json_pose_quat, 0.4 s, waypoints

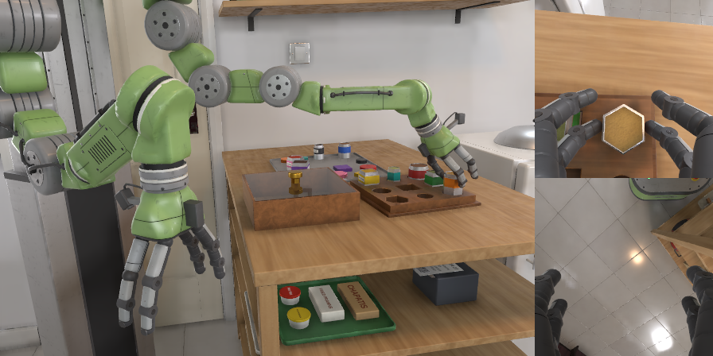R 452 -266 927, 0 0 -100, -1 100 0, 126, tips 18 -74 147, 18 74 147, -18 74 147, -18 -74 147. L 716 495 920, 41 40 -82, 69 -73 0, 55, tips 18 36 147, 18 -36 147, -18 -31 146, -18 31 146. Base. Camera 830 -648 1226, -49 83 -27, 87 50 -4
{"right": {"position": [0.452, -0.266, 0.927], "rotation": [0.001, 0.005, -1.000, 0.002], "gripper": 0.126, "thumb": [0.018, -0.074, 0.147], "index": [0.018, 0.074, 0.147], "middle": [-0.018, 0.074, 0.147], "ring": [-0.018, -0.074, 0.147]}, "left": {"position": [0.716, 0.495, 0.920], "rotation": [0.113, -0.886, -0.353, -0.279], "gripper": 0.055, "thumb": [0.018, 0.036, 0.147], "index": [0.018, -0.036, 0.147], "middle": [-0.018, -0.031, 0.146], "ring": [-0.018, 0.031, 0.146]}, "base": [0.000, 0.000, 0.000]}

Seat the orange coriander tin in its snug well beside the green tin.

{"right": {"position": [0.451, -0.266, 0.927], "rotation": [0.000, 0.005, -1.000, 0.001]}, "left": {"position": [0.716, 0.494, 0.922], "rotation": [0.113, -0.886, -0.352, -0.279], "gripper": 0.057, "thumb": [0.018, 0.037, 0.147], "middle": [-0.018, -0.036, 0.146], "ring": [-0.018, 0.037, 0.146]}}
